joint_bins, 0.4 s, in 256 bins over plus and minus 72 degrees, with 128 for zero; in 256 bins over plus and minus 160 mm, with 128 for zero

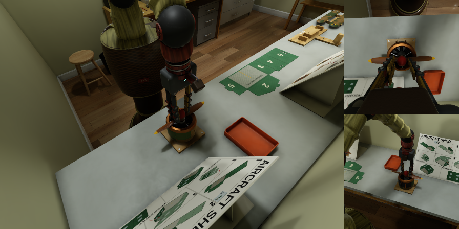R joints -10 20 30 89 1 41 167, 607 103 138, 0 1 -100, -38 93 0, 42. Torso joints 291. Base. Camera 965 9 567, -63 11 -77, 26 96 -7

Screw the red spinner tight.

128 127 127 128 128 129 128 97 128 128 128 128
